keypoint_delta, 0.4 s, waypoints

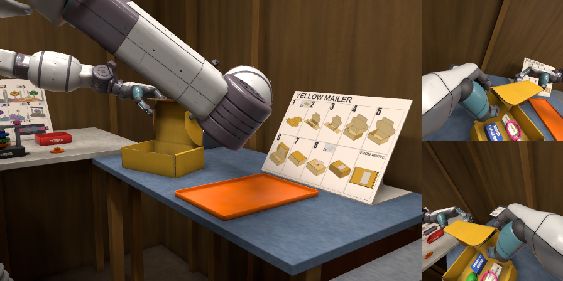R -50 173 1407, -75 60 26, 30 -4 95, 33, tips 20 30 153, 29 83 154, 6 84 154. L -197 174 1510, 54 60 -59, -77 5 -64, 32, tips 20 -31 152, 29 -82 154, 6 -86 153. Base. Camera 362, 0 19 98, 100 0 0

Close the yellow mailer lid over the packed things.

R499505495498491523501495505t502505499i500496499m500497500 L497503497519493508503497506t502496500i500502500m500503501 B500500500
